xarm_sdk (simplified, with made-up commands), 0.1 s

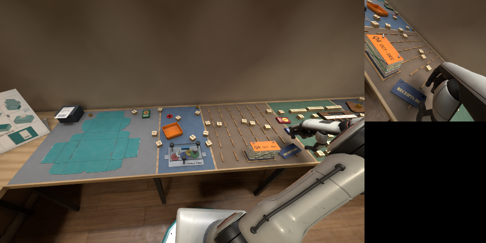R 499 -470 831, 0 0 -100, 90 43 0, 34, tips 22 28 162, 22 105 163, 9 62 106, -14 57 94, -30 55 84. Base. Camera 23 157 1433, 72 3 -69, 3 -100 0
arm.set_servo_cartesian([499.0, -470.5, 831.0, -179.8, -0.1, 115.3])
arm.set_gripper_position(212)
arm.move_thumb(22.0, 27.8, 162.0)
arm.move_index(21.9, 104.5, 163.2)
arm.move_middle(8.7, 61.8, 105.5)
arm.move_ring(-14.0, 56.9, 93.9)
arm.move_little(-30.1, 55.5, 84.3)
base.move(0.0, 0.0, 0.0)

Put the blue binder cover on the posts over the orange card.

arm.set_servo_cartesian([485.4, -439.2, 806.6, -179.9, -0.3, 114.7])
arm.set_gripper_position(213)
arm.move_thumb(21.7, 27.6, 162.1)
arm.move_index(22.1, 104.1, 163.4)
arm.move_middle(8.7, 61.9, 105.0)
arm.move_ring(-14.0, 56.9, 93.1)
arm.move_little(-30.5, 55.6, 84.1)
base.move(-0.1, 0.0, 0.0)
